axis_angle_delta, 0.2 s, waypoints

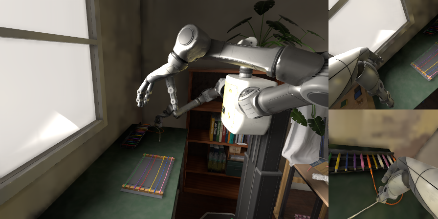R 548 -607 68, 21 20 -96, 71 -71 1, 4, tips 17 36 123, 19 66 124, 7 47 80, -11 43 71. L 482 380 548, 0 0 -100, -94 34 0, 104, tips 9 10 133, 25 -112 135, 6 -113 135, -11 -113 131. Base. Camera 451 1007 718, 2 -96 -29, -100 -3 2

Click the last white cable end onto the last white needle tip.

right position: -1.5 4.3 -0.3; rotation: 0.09 -0.05 0.99 15.6; gripper: 0.4; thumb: -0.1 0.0 0.0; index: 0.0 -0.1 0.0; middle: 0.0 0.0 0.0; ring: 0.0 0.0 -0.1
left position: 0.0 0.0 0.0
base: 0.0 0.0 0.0
